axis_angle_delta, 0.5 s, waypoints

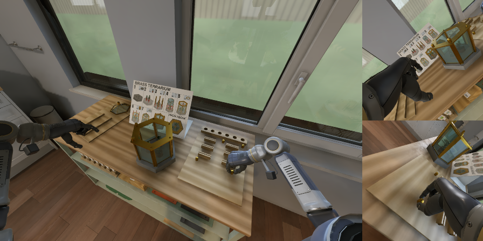R 425 -286 34, 0 -1 -100, 32 95 0, 3, tips 15 33 124, 16 58 125, 6 44 68, -9 40 60, -21 40 54. L 552 366 202, 24 -24 -94, -67 66 -34, 51, tips 15 -2 124, 15 -92 125, 6 -44 74, -10 -40 66, -21 -39 60. Base. Camera 117 -7 650, 75 -7 -65, -9 -100 0

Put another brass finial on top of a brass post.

right position: 2.2 3.2 6.1; rotation: 0.14 0.00 -0.99 2.9; gripper: 0.0; thumb: 0.2 1.0 -0.3; index: 0.2 -1.0 -0.4; middle: 0.0 0.1 -0.5; ring: -0.1 0.2 -0.3; little: 0.0 0.2 -0.3
left position: 0.0 0.0 0.0; gripper: 5.1; thumb: 0.0 0.0 0.0; index: 0.0 0.0 0.0; middle: 0.0 0.0 0.0; ring: 0.0 0.0 0.0; little: 0.0 0.0 0.0
base: 0.0 0.0 0.0
